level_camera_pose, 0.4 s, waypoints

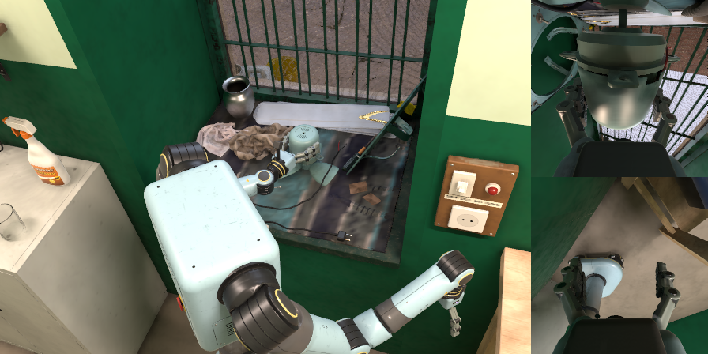R 317 1300 633, -4 100 -2, 43 0 -90, 104. L -10 1207 1270, 63 -3 78, -78 -1 63, 98. Camera 1342, -9 73 67, 99 12 0
R579825408496600498543500410104 L497802568563497578422499563098

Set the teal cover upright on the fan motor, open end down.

L498802568563497578422500563085
